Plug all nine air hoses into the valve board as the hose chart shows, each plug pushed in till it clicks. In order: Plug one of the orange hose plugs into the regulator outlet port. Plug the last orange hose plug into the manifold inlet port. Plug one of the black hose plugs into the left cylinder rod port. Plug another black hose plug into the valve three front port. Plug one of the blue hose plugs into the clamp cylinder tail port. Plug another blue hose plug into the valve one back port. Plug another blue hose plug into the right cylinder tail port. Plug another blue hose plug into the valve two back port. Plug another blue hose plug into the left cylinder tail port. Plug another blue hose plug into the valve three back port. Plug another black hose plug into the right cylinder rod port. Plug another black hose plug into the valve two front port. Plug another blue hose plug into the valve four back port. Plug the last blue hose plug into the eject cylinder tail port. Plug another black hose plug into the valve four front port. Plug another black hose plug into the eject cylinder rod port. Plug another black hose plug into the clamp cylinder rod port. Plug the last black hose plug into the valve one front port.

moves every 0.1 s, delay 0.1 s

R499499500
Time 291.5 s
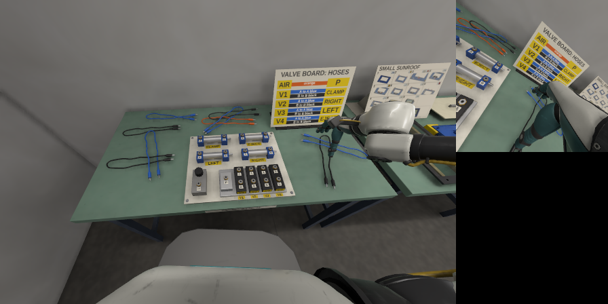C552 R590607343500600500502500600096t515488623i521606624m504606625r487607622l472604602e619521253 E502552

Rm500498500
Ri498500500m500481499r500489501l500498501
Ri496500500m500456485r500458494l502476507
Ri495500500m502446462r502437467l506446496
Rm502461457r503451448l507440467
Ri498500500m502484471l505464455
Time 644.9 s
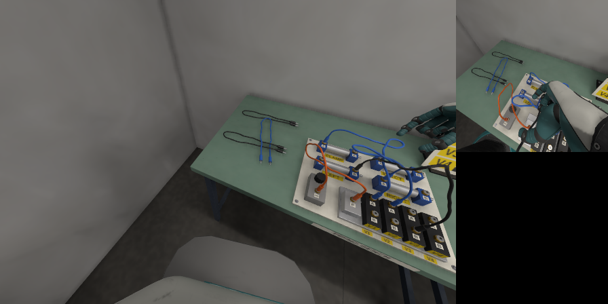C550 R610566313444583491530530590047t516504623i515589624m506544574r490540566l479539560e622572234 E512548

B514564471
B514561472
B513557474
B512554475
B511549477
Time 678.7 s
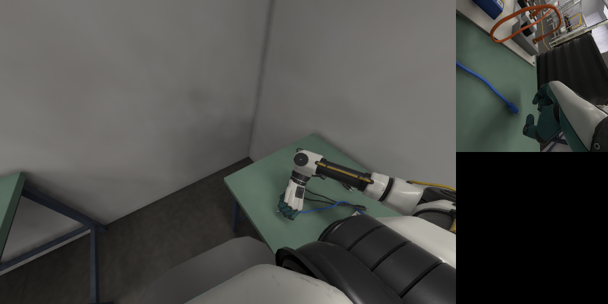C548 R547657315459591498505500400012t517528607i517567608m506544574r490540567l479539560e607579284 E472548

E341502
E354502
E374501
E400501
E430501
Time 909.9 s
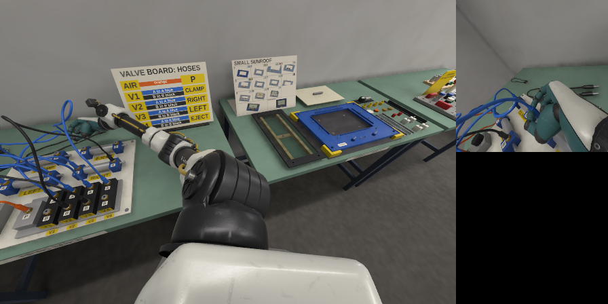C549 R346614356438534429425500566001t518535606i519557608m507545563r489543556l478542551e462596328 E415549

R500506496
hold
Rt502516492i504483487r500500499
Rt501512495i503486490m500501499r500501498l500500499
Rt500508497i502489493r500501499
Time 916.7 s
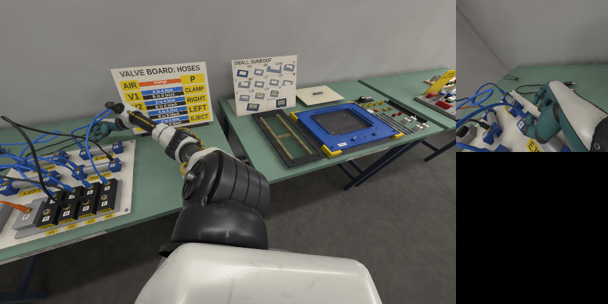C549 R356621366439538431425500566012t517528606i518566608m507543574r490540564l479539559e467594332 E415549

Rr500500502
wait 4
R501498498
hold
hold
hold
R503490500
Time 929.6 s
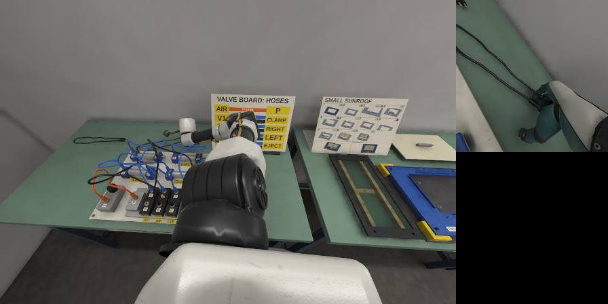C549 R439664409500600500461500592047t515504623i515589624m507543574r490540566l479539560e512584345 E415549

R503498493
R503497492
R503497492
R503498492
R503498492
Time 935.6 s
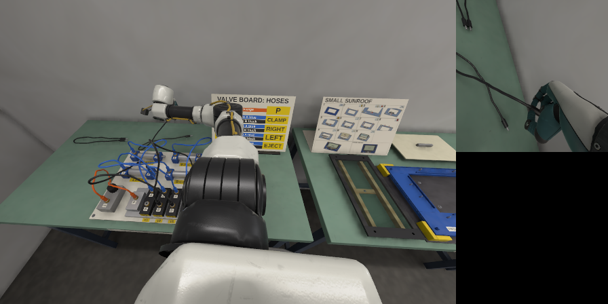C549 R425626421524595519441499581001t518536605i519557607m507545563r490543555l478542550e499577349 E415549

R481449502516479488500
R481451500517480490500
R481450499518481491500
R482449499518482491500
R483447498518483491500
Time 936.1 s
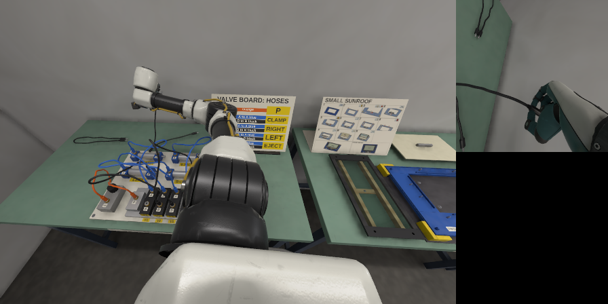C549 R415598424528578556415493552001t518536605i519557607m507545563r490543555l478542550e493576349 E415549

R486446497517485491500
R489445498516487491500
R493444498515489492500
R496443498514491493500
R500442498513492495500
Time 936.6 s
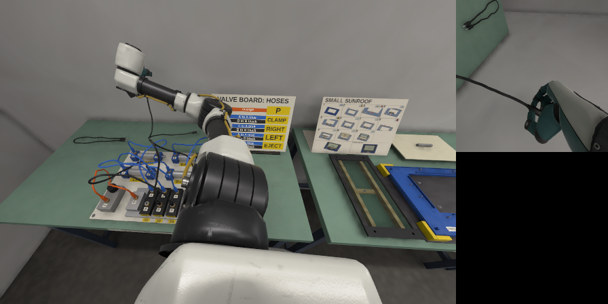C549 R408569424521554582404496528001t518536605i519557607m507545563r490543555l478542550e489574349 E415549

R502442498511493496500
R504442497509495498500
R506442496509496500500
R508443494508496502500
R510442493508496503500
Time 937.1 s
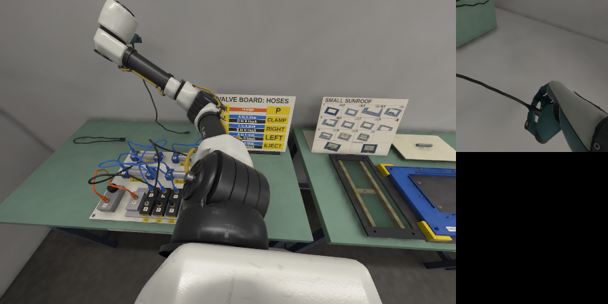C549 R410538424514537592401496517001t518536605i519557607m507545563r490543555l478542550e482569350 E415549

R512442492508495504500
R513444491507495505500
R515443489508495506500
R514444487509494506500
R514444486510494506500
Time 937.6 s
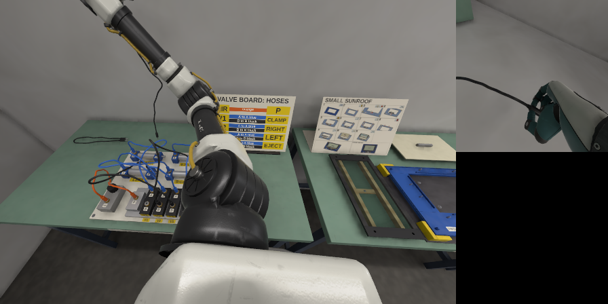C549 R416508420502524597401486506001t518536605i519557607m507545563r490543555l478542550e477562350 E415549

R514446484511493506500
R513446482513493506500
R515447482514493506500
R515449480515493505500
R516450479515494505500
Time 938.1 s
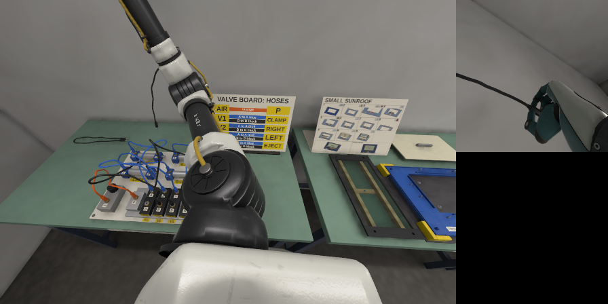C549 R423479412488501599404475489001t518536605i519557607m507545563r490543555l478542550e472555349 E415549

R515456480514495506500
R514463482513497505500
R513470486510498504500
R509477489507498503500
R506485492505499502500
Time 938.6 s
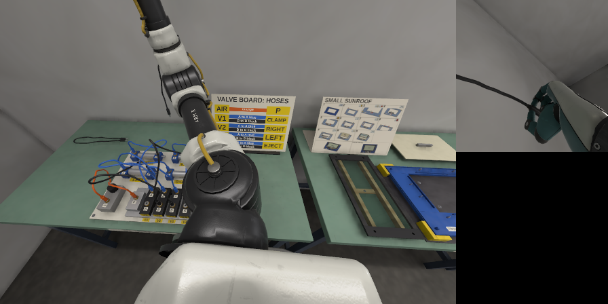C549 R431459403482478596407471476001t518536605i519557607m507545563r490543555l478542550e469550349 E415549

R502493495
hold
hold
hold
hold
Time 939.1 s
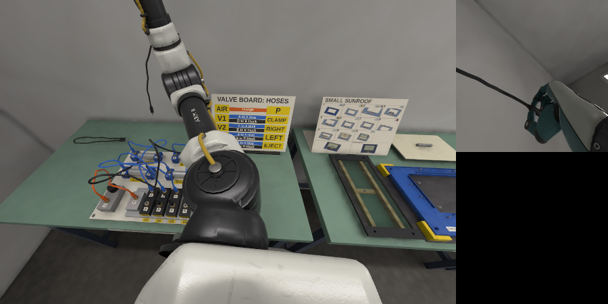C549 R432457402482475595408471475001t518536605i519557607m507545563r490543555l478542550e469549348 E415549

hold
R499498497
hold
hold
hold
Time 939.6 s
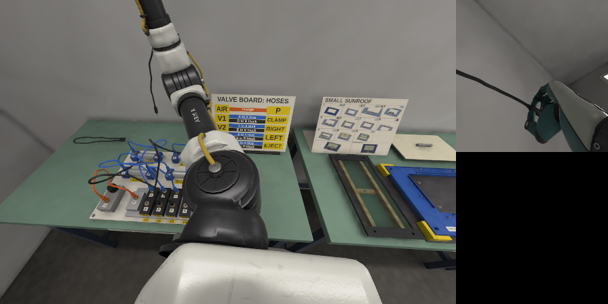C549 R432457402482475595408471475001t518536605i519557607m507545563r490543555l478542550e469549348 E415549

hold
hold
hold
hold
hold
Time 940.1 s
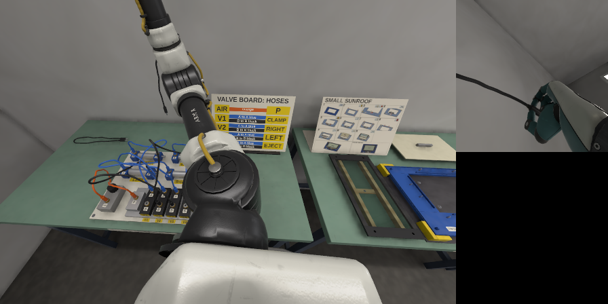C549 R432457402482475595408471475001t518536605i519557607m507545563r490543555l478542550e469549348 E415549

hold
hold
hold
hold
hold
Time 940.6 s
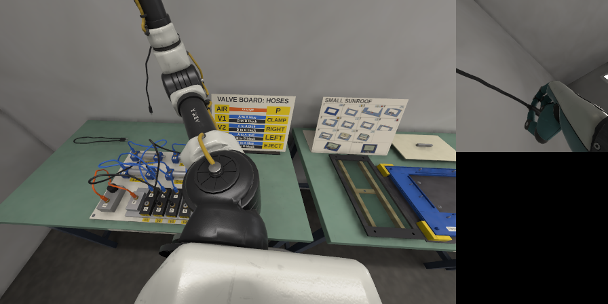C549 R432457402482475595408471475001t518536605i519557607m507545563r490543555l478542550e469549348 E415549

hold
hold
hold
hold
hold
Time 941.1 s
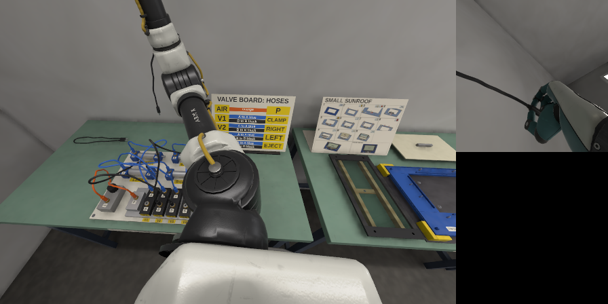C549 R432457402482475595408471475001t518536605i519557607m507545563r490543555l478542550e469549348 E415549

hold
Rt503519488i504481486
hold
hold
hold
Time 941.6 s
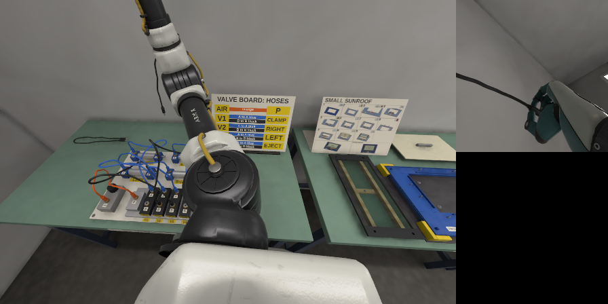C549 R432457402482475595408471475001t518536605i519557606m507545563r490543555l478542550e469549348 E415549

hold
hold
hold
hold
hold
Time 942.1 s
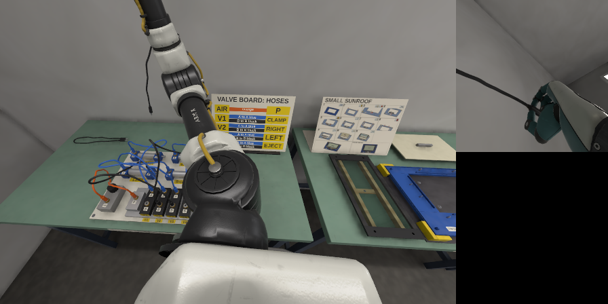C549 R432457402482475595408471475001t518536605i519557606m507545563r490543555l478542550e469549348 E415549

hold
hold
hold
hold
hold
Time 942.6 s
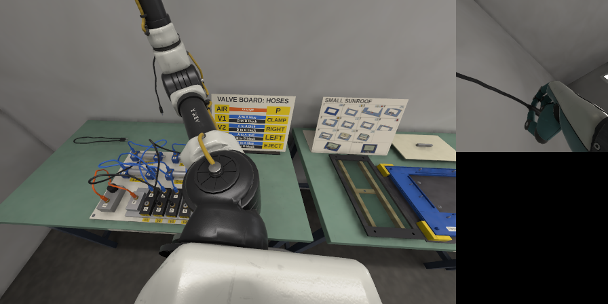C549 R432457402482475595408471475001t518536605i519557606m507545563r490543555l478542550e469549348 E415549

hold
hold
hold
hold
hold
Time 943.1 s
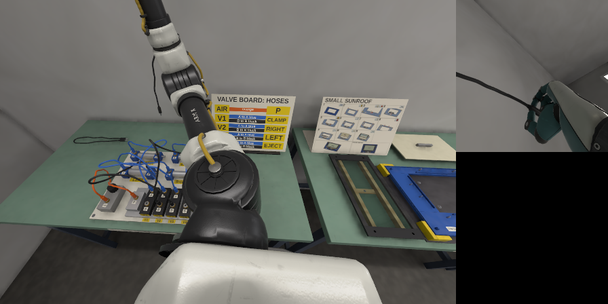C549 R432457402482475595408471475001t518535605i519557606m507545563r490543555l478542550e469549348 E415549

hold
hold
hold
hold
hold
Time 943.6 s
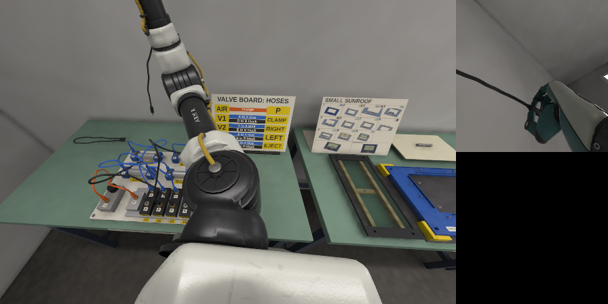C549 R432457402482475595408471475001t518535605i519557606m507545563r490543555l478542550e469549348 E415549

hold
hold
hold
hold
hold
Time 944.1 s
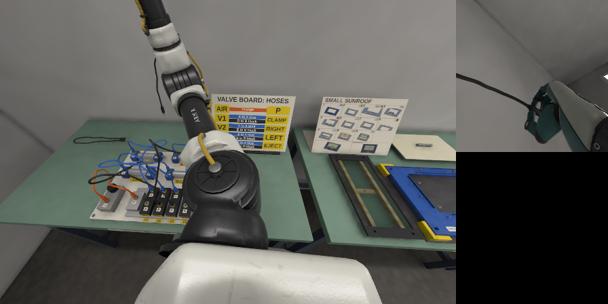C549 R432457402482475595408471475001t518535605i519557606m507545563r490543555l478542550e469549348 E415549

hold
hold
hold
hold
hold
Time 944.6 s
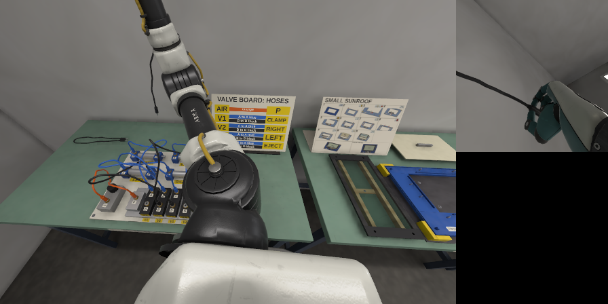C549 R432457402482475595408471475001t518535605i519557606m507545563r490543555l478542550e469549348 E415549

hold
hold
hold
hold
hold
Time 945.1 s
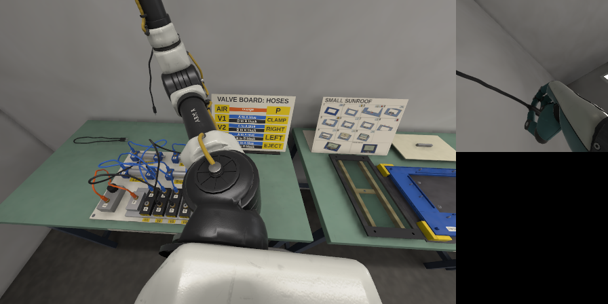C549 R432457402482475595408471475001t518535605i519557606m507545563r490543555l478542550e469549348 E415549

hold
hold
hold
hold
hold
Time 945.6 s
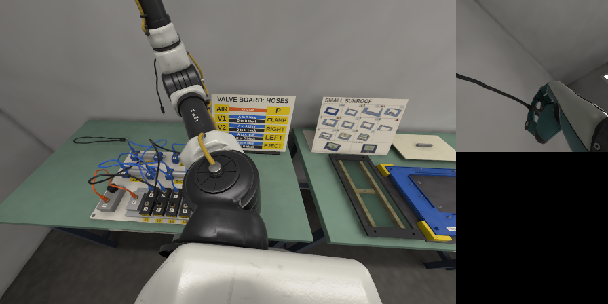C549 R432457402482475595408471475001t518535605i519557606m507545563r490543555l478542550e469549348 E415549

hold
hold
Rt503520488i504481488
hold
hold
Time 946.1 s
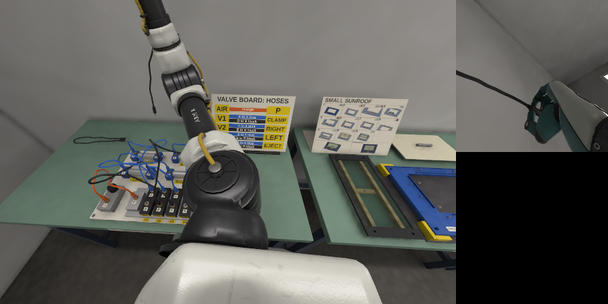C549 R432457402482475595408471475001t518535606i519557606m507545563r490543555l478542550e469549348 E415549

hold
R506494497501502500500
R514490496501505499500
R522486494501507498500
R527484493501508498500
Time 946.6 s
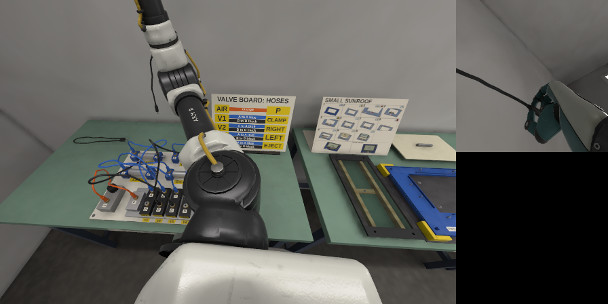C549 R436454401486474596406472479001t518535606i519557606m507545563r490543555l478542550e467548347 E415549

R534484491501510498500
R540484489501512498500
R544484488500512498500
R545486487499512497500
R547488486500512498500
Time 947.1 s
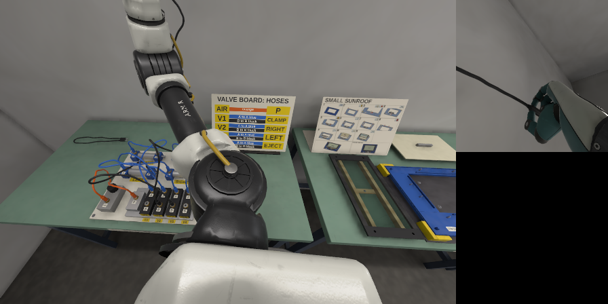C549 R457447397503473596403476497001t518535606i519557607m507545563r490543555l478542550e458537342 E415549

R547491486500513499500
R548495487500514499500
R547497488499514500500
R547500489499514501500
R547502489499514501500
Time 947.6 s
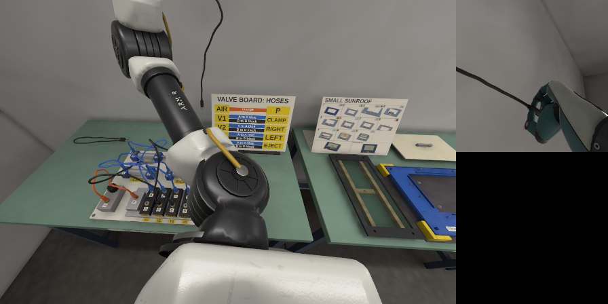C549 R484445391526474593405478520001t518535606i519557607m507545563r490543555l478542550e455525337 E415549

R546505490499515501500
R546506491498515501500
R546509492498515501500
R546511492497514501500
R545512492497513502500
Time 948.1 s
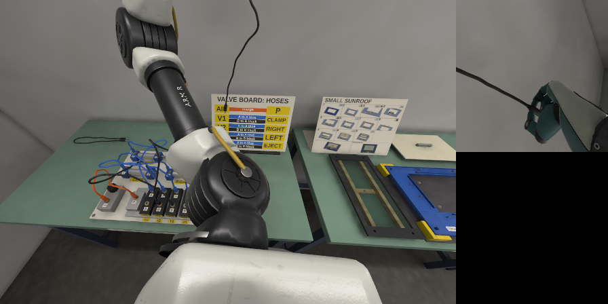C549 R510450387550477583414478546001t518535606i519557607m507545563r490543555l478542550e458522338 E415549

R545513492497513502500
R543514492496513502500
R539514492496512502500
R533512492497510501500
R526510492497508501500
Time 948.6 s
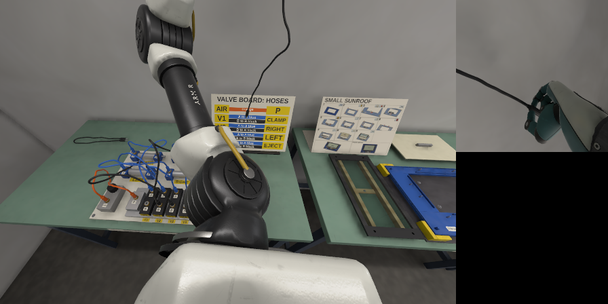C549 R534458383568484571427479565001t518535606i519557607m507545563r490543555l478542550e465522342 E415549

R520507493498507501500
R514504494499505501500
R507501496
hold
hold
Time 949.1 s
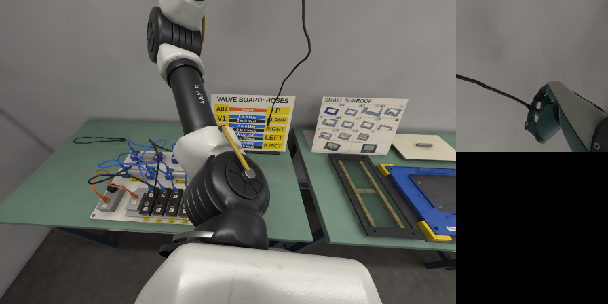C549 R543462381574487565433480572001t518535606i519557607m507545563r490543555l478542550e470523344 E415549

hold
hold
hold
R498497498
hold
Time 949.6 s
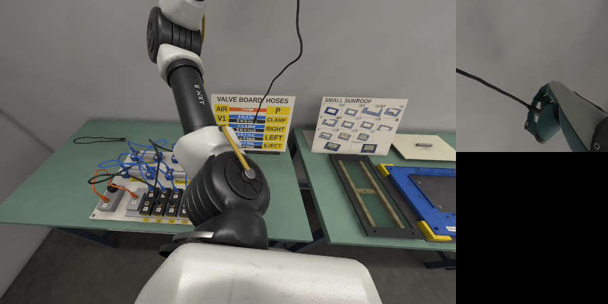C549 R542462381574487565433480572001t518535606i519557607m507545563r490543555l478542550e470523344 E415549

hold
hold
hold
B498503503
B494510510
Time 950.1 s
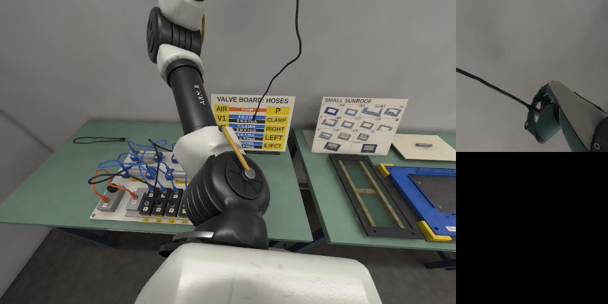C549 R542462381574487565433480572001t518535606i519557607m507545563r490543555l478542550e470523344 E415549

R499496495 B488518519
B483527527
B479533533
B475538537
B472542542
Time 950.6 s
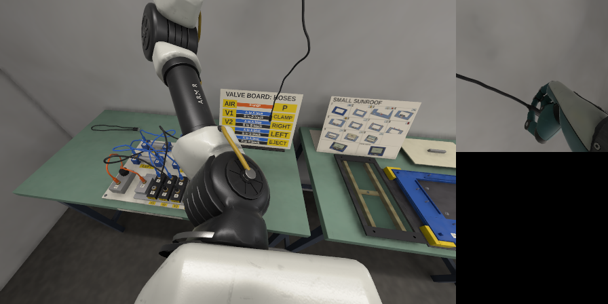C549 R542462380574486565433479572001t518536606i519557607m507545563r490543555l478542550e469521345 E415549

B471543544
B472541542
B473540540
B477536536
B481529529
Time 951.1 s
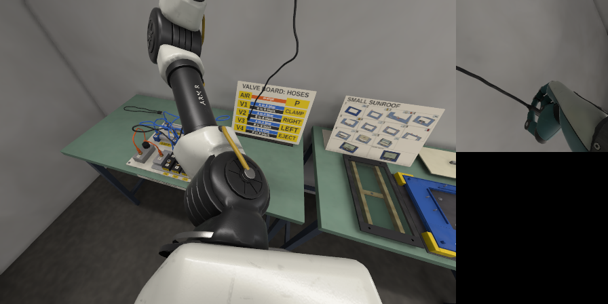C549 R542462381574487565433480572001t518536606i519557607m507545563r490543555l478542550e470523347 E415549

B486522522
B491514514
hold
hold
hold
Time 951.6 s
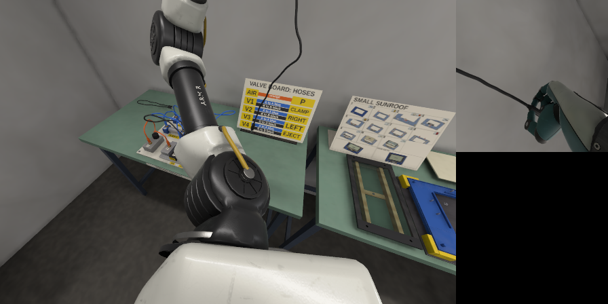C548 R542462382575487565433480572001t518536606i519557607m507545563r490543555l478542550e470524346 E415549

hold
hold
hold
hold
hold
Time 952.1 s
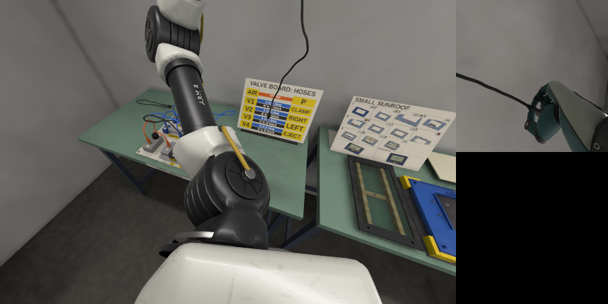C549 R542462381574487565433479572001t518536606i519557607m507545563r490543555l478542550e469522344 E415549

R499498501
hold
hold
hold
hold
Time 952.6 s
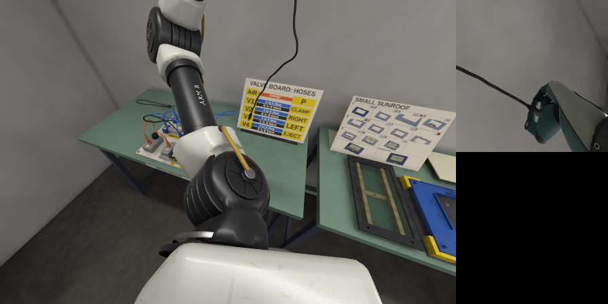C549 R542462381574487565433480572001t518536606i519557607m507545563r490543555l478542550e469523344 E415549

hold
hold
hold
hold
hold
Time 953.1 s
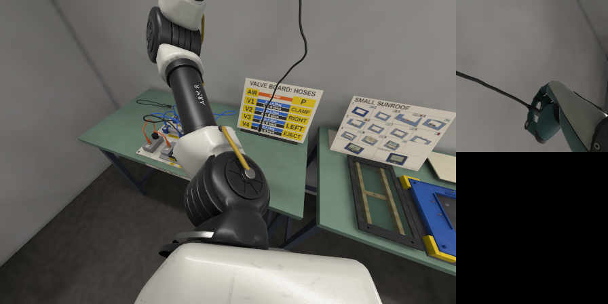C549 R542462381574487565433480572001t518536606i519557607m507545563r490543555l478542550e469523344 E415549

hold
hold
hold
hold
hold
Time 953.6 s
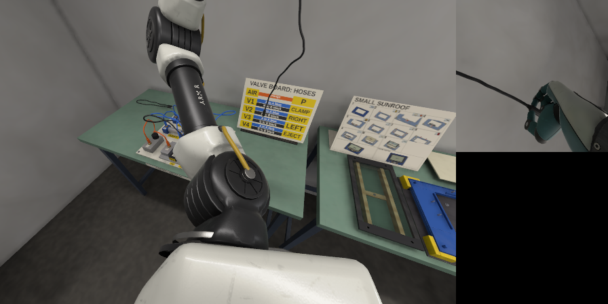C549 R542462381574487565433480572001t518536606i519557607m507545563r490543555l478542550e469523344 E415549

hold
hold
hold
hold
hold
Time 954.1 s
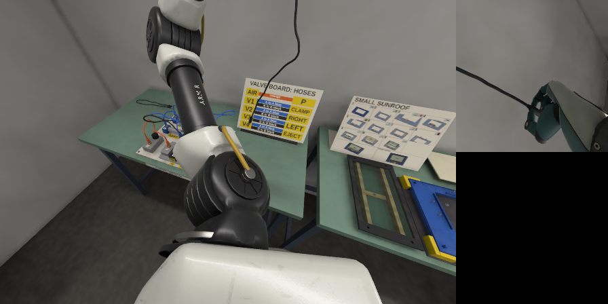C549 R542462381574487565433480572001t518536606i519557607m507545563r490543555l478542550e469523344 E415549

hold
hold
hold
hold
hold
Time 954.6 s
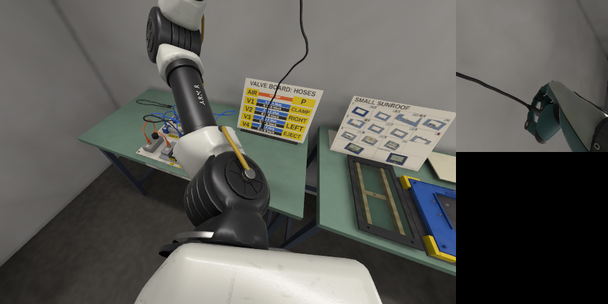C549 R542462381574487565433480572001t518535606i519557607m507545563r490543555l478542550e469523344 E415549

hold
hold
hold
hold
hold
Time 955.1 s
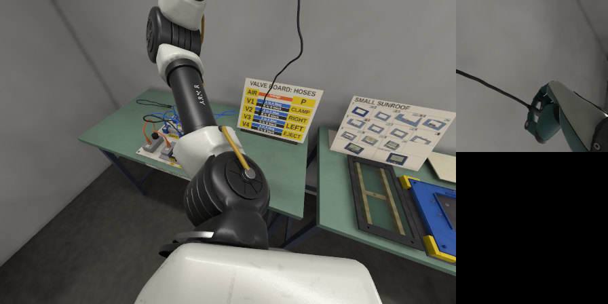C549 R542462381574487565433480572001t518536606i519557607m507545563r490543555l478542550e469523344 E415549

hold
hold
hold
hold
hold
